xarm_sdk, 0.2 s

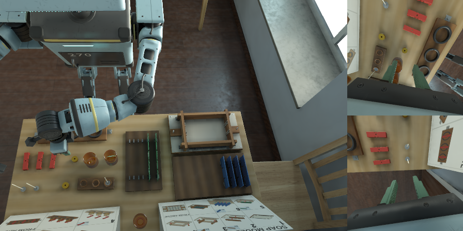R 603 -327 962, 0 0 -100, 98 19 0, 42. L 495 -92 960, 0 1 -100, -100 -8 0, 42. Base. Camera 855 187 1914, -44 14 -88, 9 99 11
right.set_servo_cartesian([603.0, -327.4, 962.4, 179.9, 0.1, 100.8])
right.set_gripper_position(322)
left.set_servo_cartesian([495.3, -91.6, 959.9, 179.8, 0.4, -85.5])
left.set_gripper_position(322)
base.move(0.0, 0.0, 0.0)

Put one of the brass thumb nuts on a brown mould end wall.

right.set_servo_cartesian([603.3, -326.3, 962.6, 179.9, 0.1, 100.8])
left.set_servo_cartesian([495.6, -90.5, 959.8, 179.8, 0.3, -85.5])
base.move(0.6, -9.8, 0.0)
